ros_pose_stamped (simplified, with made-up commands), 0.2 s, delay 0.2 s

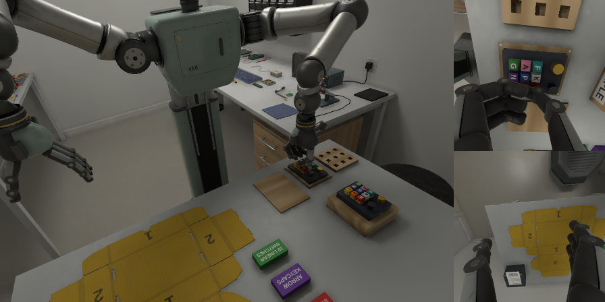R 420 -526 263, 0 0 -100, 0 100 0, 126, tips 0 -75 145, 23 74 147, 0 74 147, -23 74 147. L 476 161 47, 1 0 -100, 100 2 1, 0, tips 0 -4 141, 23 -11 108, 0 -11 108, -23 -11 108. Base. Camera 998 -339 603, -76 33 -56, 46 88 -10
right_pose: {position: {x: 0.4197, y: -0.5258, z: 0.2632}, orientation: {x: 0.000, y: 1.000, z: 0.001, w: 0.000}}
right_gripper: {position: 0.1261}
right_thumb: {thumb_x: 0.0000, thumb_y: -0.0753, thumb_z: 0.1451}
right_index: {index_x: 0.0230, index_y: 0.0736, index_z: 0.1467}
right_middle: {middle_x: 0.0000, middle_y: 0.0736, middle_z: 0.1467}
right_ring: {ring_x: -0.0230, ring_y: 0.0736, ring_z: 0.1467}
left_pose: {position: {x: 0.4759, y: 0.1613, z: 0.0472}, orientation: {x: 0.700, y: 0.714, z: 0.003, w: 0.006}}
left_gripper: {position: 0.0000}
left_thumb: {thumb_x: 0.0000, thumb_y: -0.0043, thumb_z: 0.1411}
left_index: {index_x: 0.0230, index_y: -0.0112, index_z: 0.1080}
left_middle: {middle_x: 0.0000, middle_y: -0.0114, middle_z: 0.1084}
left_ring: {ring_x: -0.0230, ring_y: -0.0111, ring_z: 0.1083}
base: {forward: 0.0000, left: 0.0000, turn_left: 0.000}

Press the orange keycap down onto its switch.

right_pose: {position: {x: 0.4204, y: -0.5252, z: 0.2625}, orientation: {x: 0.000, y: 1.000, z: 0.000, w: 0.000}}
left_pose: {position: {x: 0.4706, y: 0.1619, z: 0.0372}, orientation: {x: 0.701, y: 0.713, z: 0.000, w: 0.003}}
left_thumb: {thumb_x: 0.0000, thumb_y: -0.0002, thumb_z: 0.1447}
left_index: {index_x: 0.0230, index_y: -0.0114, index_z: 0.1087}
left_middle: {middle_x: 0.0000, middle_y: -0.0116, middle_z: 0.1079}
left_ring: {ring_x: -0.0230, ring_y: -0.0112, ring_z: 0.1082}
base: {forward: 0.0000, left: -0.0001, turn_left: 0.000}
